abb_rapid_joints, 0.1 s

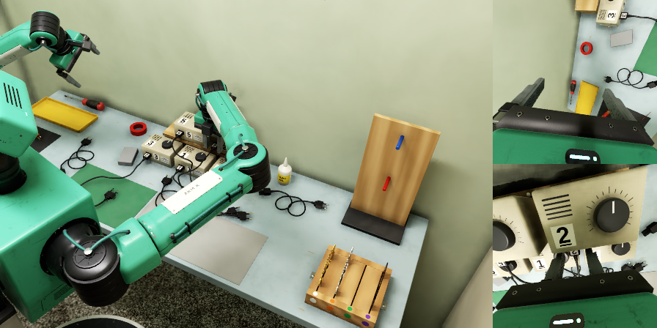R joints 96 10 -98 71 -82 85 47, 672 8 105, -1 0 -100, 23 -97 -1, 38. L joints 91 69 -53 126 -99 109 -29, 495 374 332, 51 15 -84, -83 -16 -53, 110. Torso joints 568. Base. Camera -150 -793 1069, 58 46 -67, 64 -77 2
T_ROB_R: MoveAbsJ [95.7,10.3,-97.8,70.6,-82.1,85.3,46.6], vmax, fine, tool0;
T_ROB_R: g_MoveTo 37.6;
T_ROB_L: MoveAbsJ [90.9,69.2,-53.0,126.2,-99.3,109.5,-29.0], vmax, fine, tool0;
T_ROB_L: g_MoveTo 110.0;
Set_torso [567.6];
Set_base [0.0,0.0,0.0];

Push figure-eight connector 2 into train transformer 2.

T_ROB_R: MoveAbsJ [95.7,10.2,-97.8,70.3,-81.9,85.5,46.4], vmax, fine, tool0;
Set_base [-0.1,0.0,0.0];
